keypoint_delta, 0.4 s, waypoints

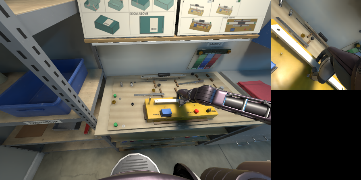R 262 454 310, 5 100 1, -5 0 100, 8, tips 14 24 90, 15 53 91, 5 37 56, -8 35 50, -18 34 45. Base. Camera 548, 0 75 66, 100 0 0

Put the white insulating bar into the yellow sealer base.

R499498501503500504503500495t500501499i500497499m500500500r500500500l500500500 B500500500
